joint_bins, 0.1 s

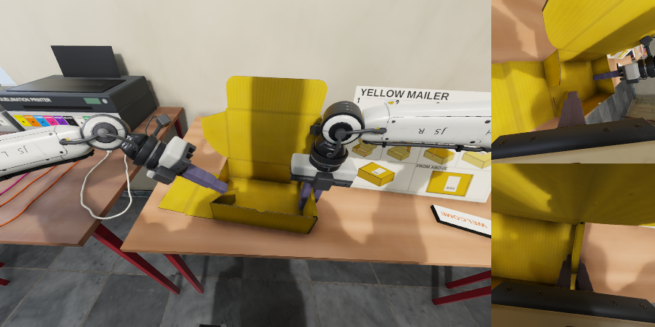R joints 107 39 -109 110 -80 78 -104, 425 -155 15, 1 0 -100, -13 -99 0, 9. L joints 90 60 -92 116 -64 48 -143, 427 77 78, 9 -72 -68, -17 -69 71, 0. Torso joints 240. Base. Camera 153 3 415, 74 3 -67, 4 -100 0

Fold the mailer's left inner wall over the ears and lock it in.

128 128 128 128 128 128 128 9 130 132 132 120 135 140 123 0 128 128 128 128
